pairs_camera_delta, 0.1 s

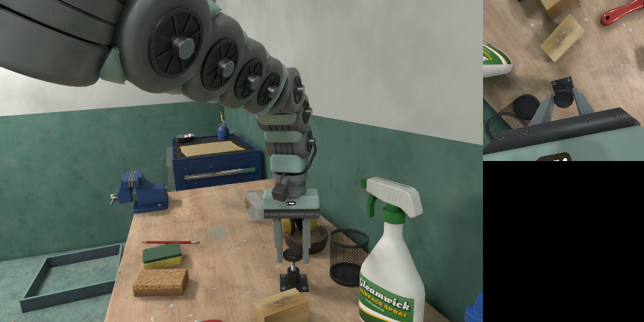R 111 204 686, 7 97 23, -99 3 16, 44. Base. Camera 434, -7 -97 -23

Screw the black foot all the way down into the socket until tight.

position x=+0 y=+2 z=+1 rotation rx=+0.1 ry=+0.1 rz=+0.1 grip=+12 | base forward=+0 left=+0 turn_left=+0.0
